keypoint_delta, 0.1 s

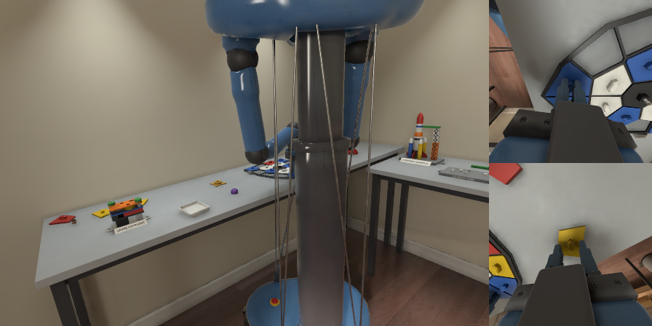R 468 409 1444, 0 100 0, 99 -1 16, 34. L 233 417 1286, 0 100 0, -40 0 92, 12. Base. Camera 445, -2 26 96, 100 8 0

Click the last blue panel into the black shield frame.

R500502500500500500500501500 L499515500505501488496500509 B500500500
